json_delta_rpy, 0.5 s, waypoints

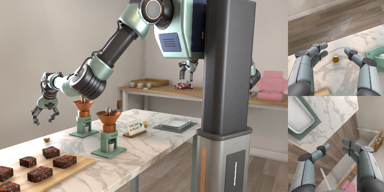R 483 -331 262, 57 -10 -82, 82 -8 57, 30, tips 0 -24 145, 12 23 147, -12 23 147. L 558 489 98, 50 8 -86, 7 -100 -5, 42, tips 0 30 145, 12 -29 146, -12 -29 146. Base. Camera -728 770 422, 82 -55 -16, -55 -83 1

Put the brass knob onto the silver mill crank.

{"right": {"position": {"x": 0.4, "y": -0.2, "z": -0.3}, "thumb": {"thumb_x": 0.0, "thumb_y": -0.3, "thumb_z": 0.0}, "index": {"index_x": 0.0, "index_y": 0.4, "index_z": -0.1}, "middle": {"middle_x": 0.0, "middle_y": 0.3, "middle_z": 0.0}}, "left": {"position": {"x": -36.9, "y": 6.0, "z": -2.9}, "rotation": {"roll": -4.9, "pitch": 25.1, "yaw": 12.3}, "grip": 0.34, "thumb": {"thumb_x": 0.0, "thumb_y": 0.0, "thumb_z": 0.1}, "index": {"index_x": 0.0, "index_y": -0.3, "index_z": 0.1}, "middle": {"middle_x": 0.0, "middle_y": -0.3, "middle_z": 0.1}}}
